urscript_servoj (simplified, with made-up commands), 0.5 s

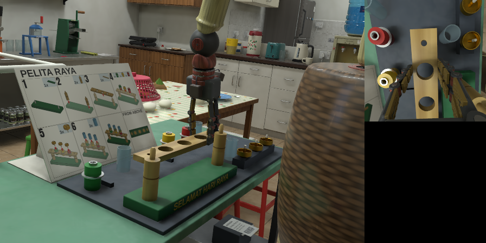R joints 18 53 12 96 -29 16 -84, 583 -216 91, 2 -15 -99, -100 -7 -1, 57. Torso joints 427. Camera -76 680 410, 62 -75 -25, -75 -65 9
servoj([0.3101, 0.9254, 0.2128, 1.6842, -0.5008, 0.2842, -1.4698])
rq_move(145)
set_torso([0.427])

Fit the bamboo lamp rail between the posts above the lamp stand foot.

servoj([0.2339, 0.7097, 0.2049, 1.8690, -0.4084, 0.3316, -1.5124])
rq_move(163)
